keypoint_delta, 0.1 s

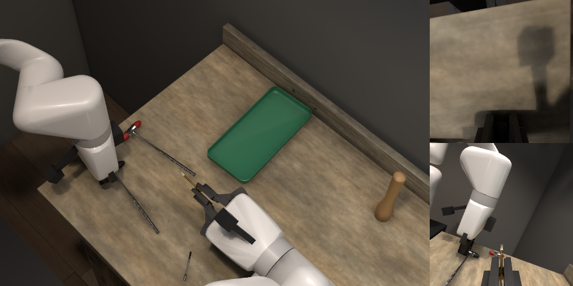R -19 1129 575, -70 -2 71, 66 -39 64, 5. L -232 1259 700, -1 100 0, -58 0 81, 16. Camera 2136, 0 85 52, 100 0 0

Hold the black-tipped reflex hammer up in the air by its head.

R500500500503498503497502497 L500500500510499487491499513
